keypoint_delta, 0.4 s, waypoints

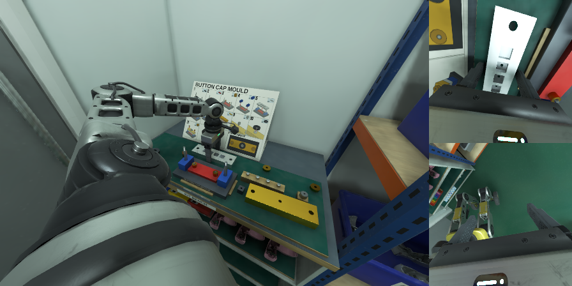R 294 198 -257, 0 100 0, 53 0 -85, 110. L -4 401 486, 0 100 0, -47 0 -88, 72. Base. Head 58 35. Camera 1251, 0 58 82, 100 0 0

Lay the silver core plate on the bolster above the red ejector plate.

R500500500 L500503501500499499501500499 B500500500 E499500
